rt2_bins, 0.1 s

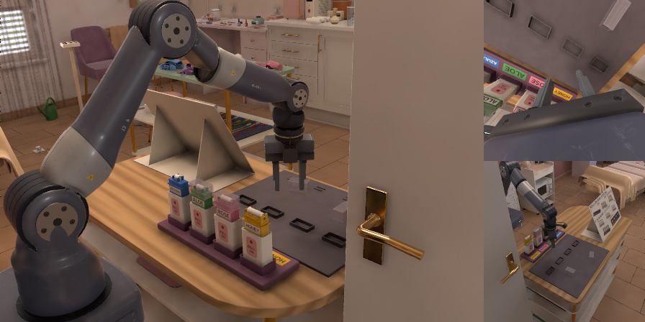R 598 -103 145, 3 4 -100, 65 -76 -1, 47. Base. Camera -258 -742 647, 68 63 -38, 66 -75 -5

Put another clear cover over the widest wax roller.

0 140 123 123 128 128 115 146 128 128 128
